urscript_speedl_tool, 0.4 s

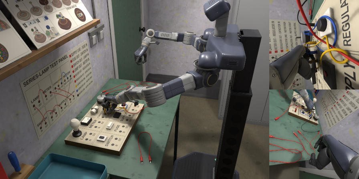R 17 714 1626, 0 100 0, -74 0 -67, 10, tips 18 29 106, 18 64 108, 6 43 74, -10 40 66, -21 39 60. L -227 827 1171, -63 69 -35, 50 1 -87, 0, tips 15 -37 106, 18 -58 109, 7 -45 63, -10 -43 56, -22 -41 51. Base. Camera 874, -2 50 87, 100 5 0

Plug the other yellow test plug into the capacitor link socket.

speedl(in_tool([0.000, 0.000, 0.000, 0.00, 0.00, 0.00]), a=5) # right
rq_move(229) # right
set_thumb([0.000, 0.000, 0.000]) # right
set_index([0.000, 0.000, 0.000]) # right
set_middle([0.000, 0.000, 0.000]) # right
set_ring([0.000, 0.000, 0.000]) # right
set_little([0.000, 0.000, 0.000]) # right
speedl(in_tool([0.006, -0.002, 0.007, -0.02, 0.01, -0.02]), a=5) # left
rq_move(255) # left
set_thumb([0.000, 0.000, 0.000]) # left
set_index([0.000, 0.000, 0.000]) # left
set_middle([0.000, 0.000, 0.000]) # left
set_ring([0.000, 0.000, 0.000]) # left
set_little([0.000, 0.000, 0.000]) # left
set_base([0.000, 0.000, 0.000])
